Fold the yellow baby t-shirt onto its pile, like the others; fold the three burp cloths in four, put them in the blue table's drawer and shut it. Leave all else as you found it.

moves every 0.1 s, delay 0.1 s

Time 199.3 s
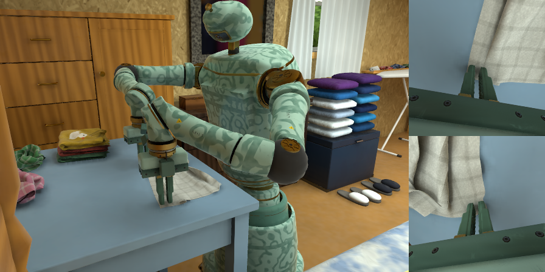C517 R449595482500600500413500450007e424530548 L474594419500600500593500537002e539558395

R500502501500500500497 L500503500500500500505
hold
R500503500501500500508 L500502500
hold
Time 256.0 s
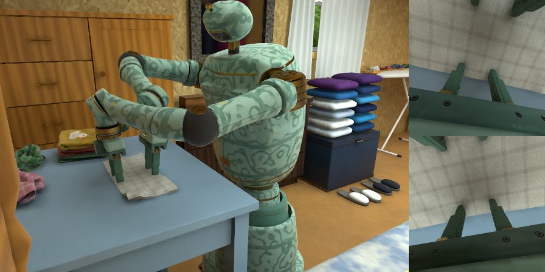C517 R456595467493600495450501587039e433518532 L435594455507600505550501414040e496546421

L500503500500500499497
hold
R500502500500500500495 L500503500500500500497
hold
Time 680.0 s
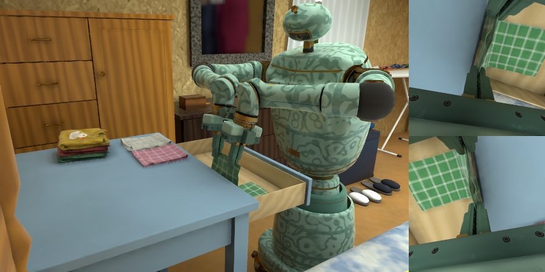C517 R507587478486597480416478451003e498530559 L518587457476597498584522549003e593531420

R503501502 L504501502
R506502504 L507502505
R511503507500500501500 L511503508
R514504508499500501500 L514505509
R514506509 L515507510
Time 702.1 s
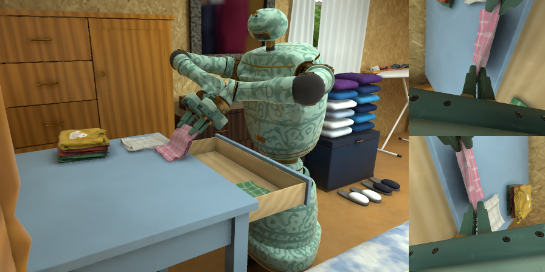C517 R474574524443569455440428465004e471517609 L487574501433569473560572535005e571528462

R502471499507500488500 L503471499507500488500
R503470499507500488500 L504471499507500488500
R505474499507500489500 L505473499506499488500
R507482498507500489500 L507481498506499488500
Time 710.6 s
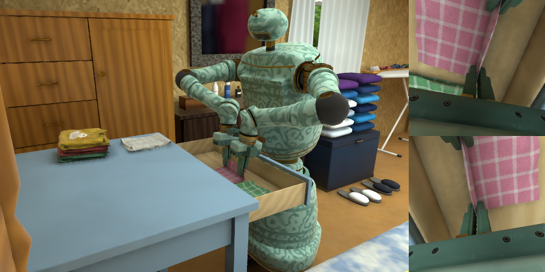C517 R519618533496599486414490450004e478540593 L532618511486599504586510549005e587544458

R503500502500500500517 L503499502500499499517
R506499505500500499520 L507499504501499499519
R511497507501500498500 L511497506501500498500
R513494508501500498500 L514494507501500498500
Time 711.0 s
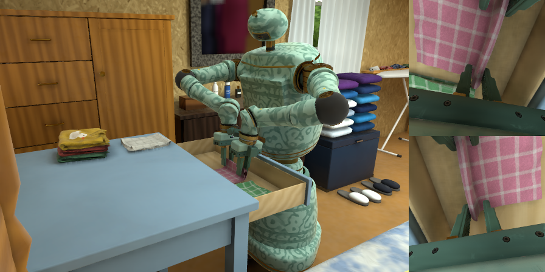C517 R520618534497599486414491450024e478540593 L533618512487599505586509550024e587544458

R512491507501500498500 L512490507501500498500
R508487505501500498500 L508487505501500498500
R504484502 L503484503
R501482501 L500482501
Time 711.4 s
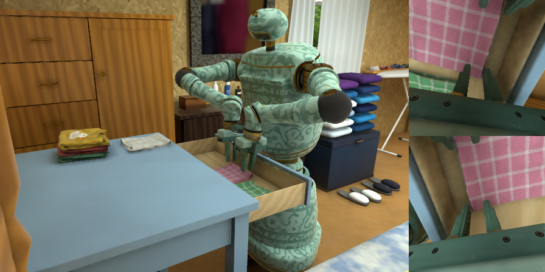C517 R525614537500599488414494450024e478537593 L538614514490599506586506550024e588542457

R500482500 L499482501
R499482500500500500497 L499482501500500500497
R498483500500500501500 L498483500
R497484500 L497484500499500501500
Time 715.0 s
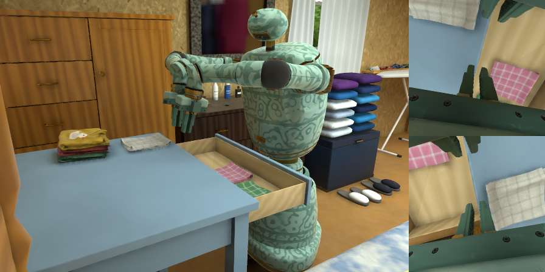C517 R466579542489597481415480451012e466521624 L478579521478597499585520549012e548523479

R466502507 L465502507499500502500
R466502507499500502503 L465502508
R466503507 L466503508499500502503
R466505507499500502500 L466505508499500503500
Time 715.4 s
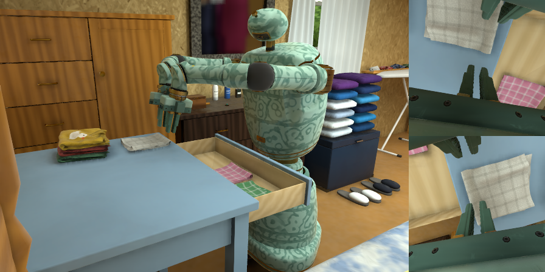C517 R453580544487597480416478451015e465524627 L465580524477597498585521549012e541525487

R468505507499500502496 L468505507499500503496
R472506506 L471506506
R478504505 L477504505499500502500
R485504504 L484503503
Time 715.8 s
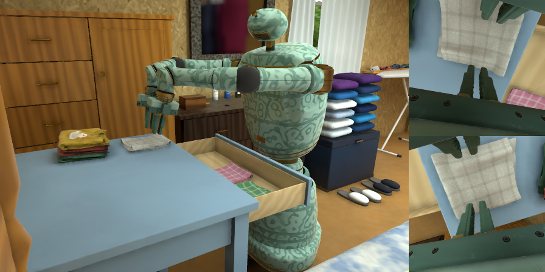C517 R439583547485597479416477451011e464528629 L451582526475597497584523549011e532529501

R492501502 L492502501
hold
hold
hold
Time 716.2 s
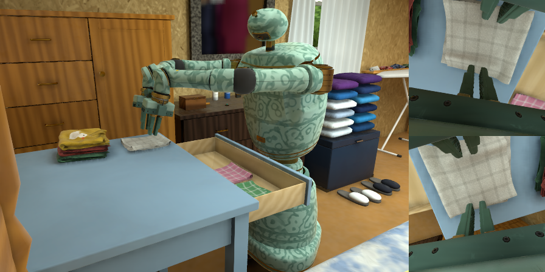C517 R437583548485597479416476451011e464529629 L449583527474597497584524549011e531530503

hold
hold
R500503500 L500502500
R499506499 L500506501
R498511499 L500511501
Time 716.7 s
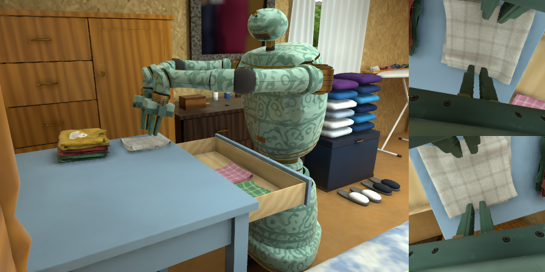C517 R437584548485597479416476451011e464529629 L449584527474596497584524549011e531530503

R498514498500500501500 L500514501
R498515498 L500514500
R498513498 L500512500e500504501
R499510499 L500510500e500502501
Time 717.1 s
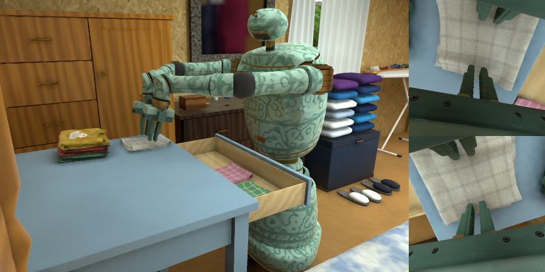C517 R436591547484597479416476451011e465533627 L449590527474596497584524549011e531534504

R499506500 L500507501
R500503500
hold
hold
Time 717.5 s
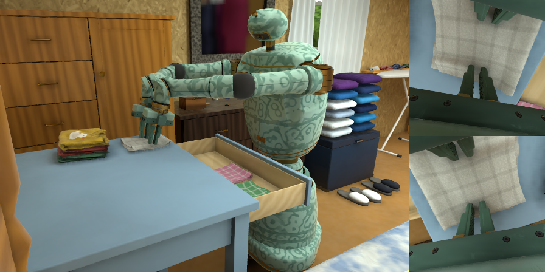C517 R435593546484596479416475451011e465534627 L448592527474596497584524549011e531534504

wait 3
R500499501
hold
R501499501
hold
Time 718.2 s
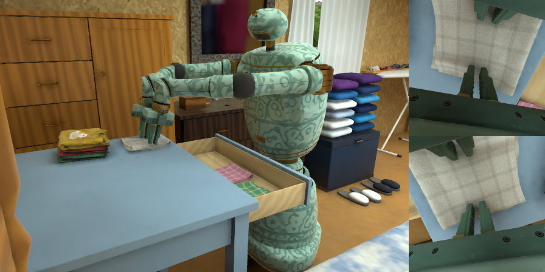C517 R435593547484596479416475451011e465534627 L448592527474596497584524549011e531534504

hold
L500500500
R500501500 L500501500
R500503500 L500503500
R500503499
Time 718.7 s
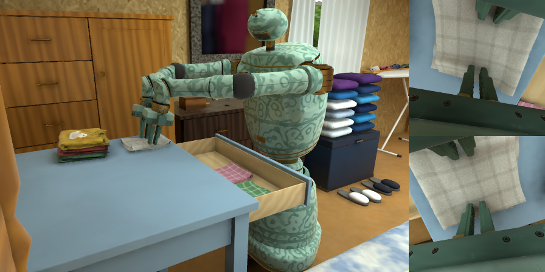C517 R435593547484596479416475451011e465535627 L448593527474596497584524549011e531535505

L500502500
R500502500
hold
R503501500 L502501500
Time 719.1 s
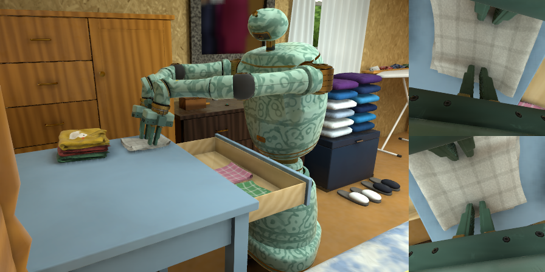C517 R435593547484596479416475451011e465535627 L448593527474596497584524549011e531535505

R506501499 L505501499
R510502498 L509502497
R513502497 L512503496
R515502497 L513503496
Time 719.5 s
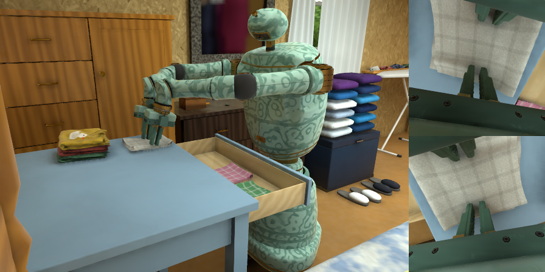C517 R438593546484596479416475451011e465535627 L451593526473596497584525549011e532535502

R515502497 L514504496
R514503497 L514504496
R515503497 L514505496
R515503497 L514505495
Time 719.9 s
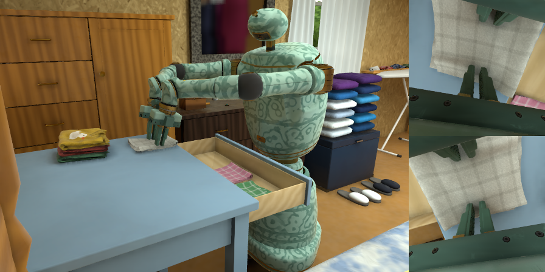C517 R444593545484596479416475451011e465534627 L456593525473596497584525549010e535534495

R515503497 L514505495
R515503497 L514506496
R515503497 L514506496
R514503497 L513505496
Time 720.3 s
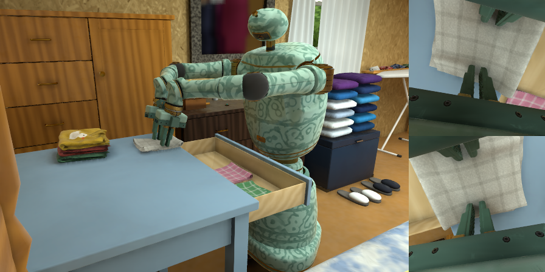C517 R450593543484596479416475451011e465533626 L462593524473596497584525549010e539533489

R513503497 L512505496
R510503498 L510505496
R508503498 L508505497
hold
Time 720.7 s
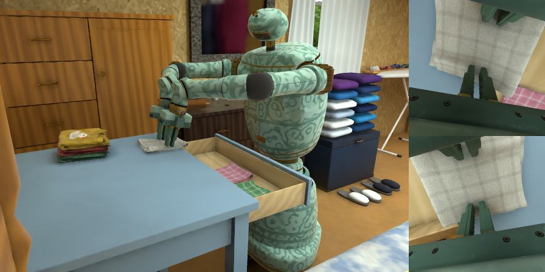C517 R454593543484596479416475451011e465533626 L465593523473596497584525549010e540533487

hold
hold
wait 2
R502496500499500501500 L502498498500500500500
R502488501498500502504 L504491498499500501504
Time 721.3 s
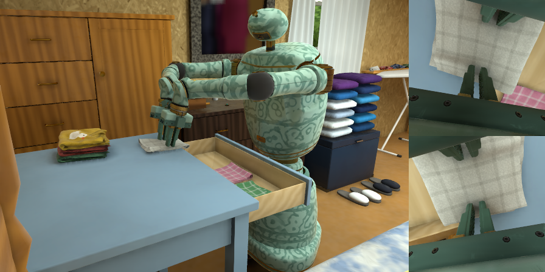C517 R455593543483596479416475451011e465533626 L466593522473596497584525549011e541532486

R503483502496500504500 L506486500498500504500
R506483505495501507505 L508484503496500507505
R510487507494501510500 L511487505494500510500
R514491509494500512504 L515491507493500512504
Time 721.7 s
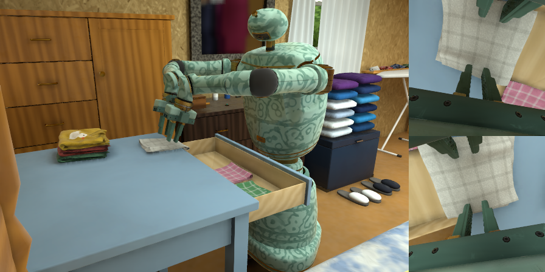C517 R457587544474593473419464454019e464529631 L469587523464593491581535547019e544528483

R517494510493500513500 L518493509493500513500
R519494511492500513504 L519495511493500512504
R518496511492500513500 L518496510492500512500
R516497510493500513504 L517498509492500513504
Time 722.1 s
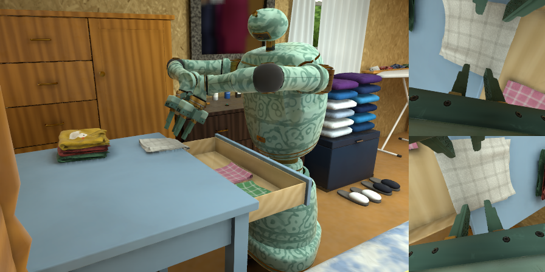C517 R464584549458583463428444459027e464529636 L476585527448584482573554542027e546525480

R515500509493500513500 L516500508493500513500
R515503508493500513504 L515503508493500513505
R514506508493500513500 L514506508492500512500
R514508508493500513505 L514508508492500512504
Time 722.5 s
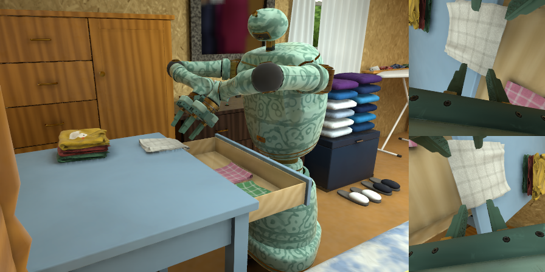C517 R469585552445571456438430464035e464531637 L482585530435572474562569536036e546525481

R512509507492500513500 L512510507493500513500
R509511505492500513504 L510511505493500513504
R505512503492500513500e503524492 L506512503492500513500
R502512501493501513504 L502512501492500513504
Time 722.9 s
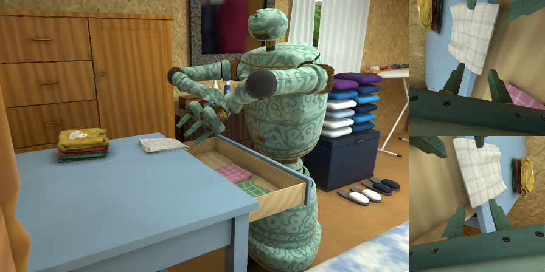C517 R474589554433554449452416473044e464540635 L486590532424556468548583528044e542530484

R500513500493501511500 L500513500493501512500
R500514500494500510500 L500514500494501511500e495521509
R499512500495500509500 L500512500495500508500
R500509500497500506500 L500509500497500506500
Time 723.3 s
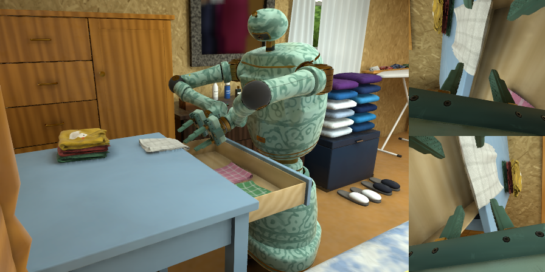C517 R474596554425537445468407482048e466552632 L486596532415538463533593519048e539541489

R500505500498500503500 L500505499498500503500
R501501500499500501503 L501502499499500501503
hold
hold
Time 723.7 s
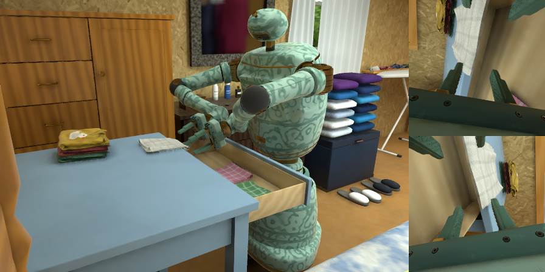C517 R474597554424534444470406484051e467554632 L486597532414535462530594517051e539544490

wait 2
R497500499 L498499499
R495500497 L495499497
R492499495 L492499495
R490499494 L490499494
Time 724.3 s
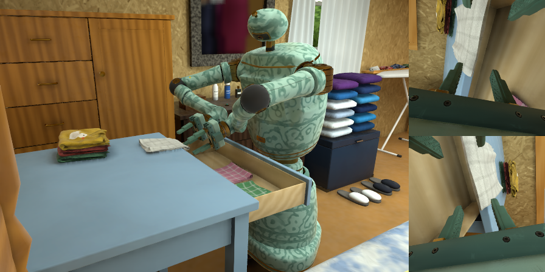C517 R472597553424534444470406484051e466552632 L484597531414535462530594517051e539542490

R488499494501499501500e498487497 L489498494
R488499494e498487496 L489498493
R489498494 L489498493
R489499494500500500495 L489497493500500501496e499491500
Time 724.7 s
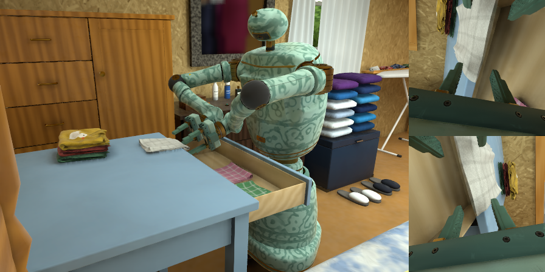C517 R466597550424533444471406483051e466548631 L479597528414535462530594517051e539539489

R489498493 L488496493e499491501
R490497494500500500486 L489496494500500500484e499491501
R494494496 L494494496
R498493499501500500492 L499492500500500500492
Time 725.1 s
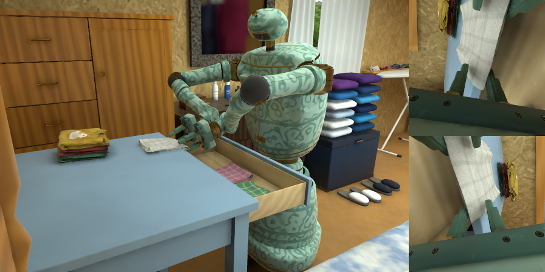C517 R463596548424533444471406483032e465546630 L475595526414534462530594517032e539536489

R502492501 L502492502
R503493502 L503493502
L502496501
R501498500 L501498500
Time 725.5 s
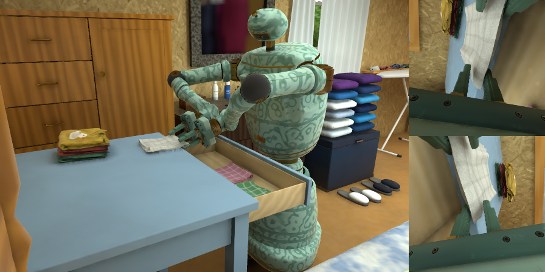C517 R463593548424534444471406482024e465544630 L476593526414534462529594517024e539534489

hold
hold
R500499501499500500491 L500499500500500500491
R500498500499500500486 L500498500500500500486
R500498500500500500500 L499498500
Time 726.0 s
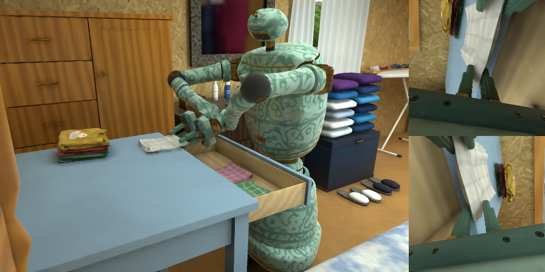C517 R463593548424534444471406483012e465544631 L476592526414534462530594517009e539534489

R499498499 L499498499
hold
hold
hold
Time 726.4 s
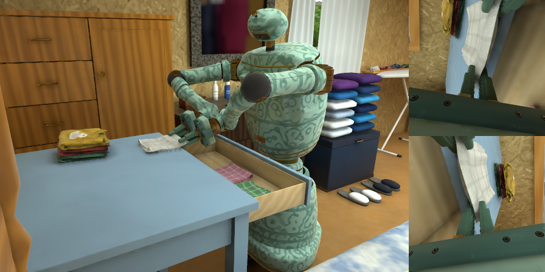C517 R462592548424534444471406483011e465544631 L475592526414534462530594517009e539533488

R501499500500500500495 L501500501500500500495
R501499500500500500495 L501500501500500500495
L500499500500500500495
L500499500
hold
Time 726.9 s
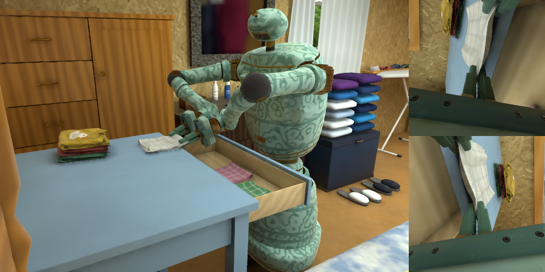C517 R463592548424534444471406483005e465543631 L475592526414534462530594517005e539533488

R500500501500500500490
hold
hold
hold
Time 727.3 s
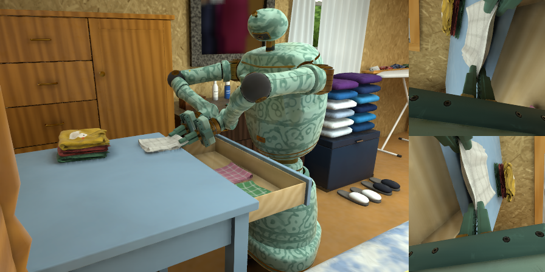C517 R462593548424534444471406482004e465543631 L475592526414534462530594517005e539534489

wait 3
R501495500501500498500 L501495500501500498500
R502489500503500495500 L501491501502500495500
R502483500504500492500e498477502 L502485501504500492500e504477496
R502480500505500490500 L502482501506500490500e506471495
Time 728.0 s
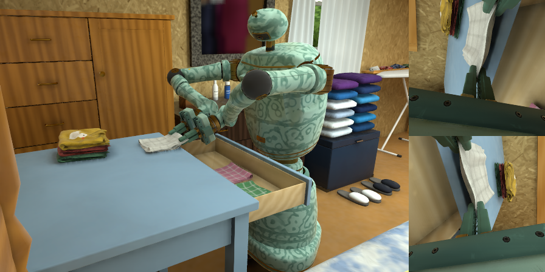C517 R463590548426539445466408480004e464541631 L475590526416539463534592519005e540531488

R500479499507500488500 L500479500507499489500
R498479499507500488500 L498479499507499488500
R497480499507500488500 L497479498507500488500
R497480499507500488500 L497479498507500488500
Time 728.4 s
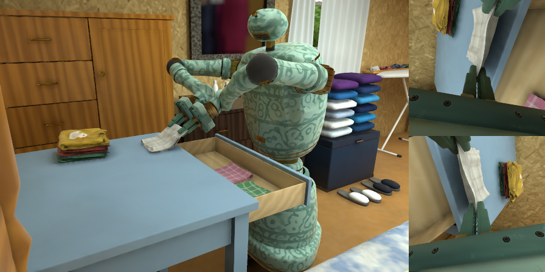C517 R462580548435557450450418471004e464526634 L475580526424557468549582529005e544517485

R498478499507500488500 L498478499507500488500
R500477500507500488500 L499477500506500488500
R502474501507500489500 L501474501506500488500
R503472501507500489500 L502471501507500488500
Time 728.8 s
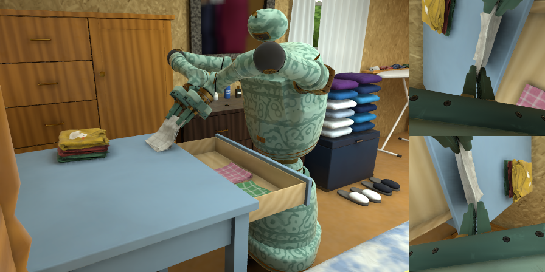C517 R462571547446572456438431464004e466516637 L474571526435572474563569536004e548509483

R503471501507500489500 L503470501507500489500
R503473501507500488500 L504472501507500489500
R504480502507500488500 L504480501506499489500
R506489503507500488500 L505488502506500488500
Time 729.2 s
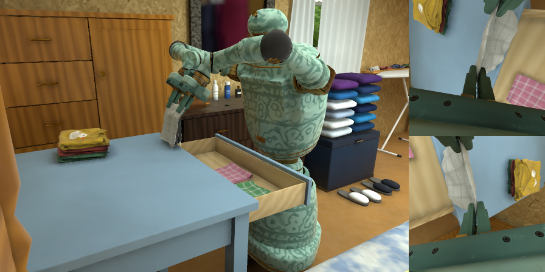C517 R463560548459583464427446458004e468507637 L476560526448583482572555542004e552502483

R511497505507500488500 L510497506507500488500
R515501508507500489500 L515501508507500489500
R514506507505500491500 L514507507505500491500
R510512505504500493500 L510512505504500493500
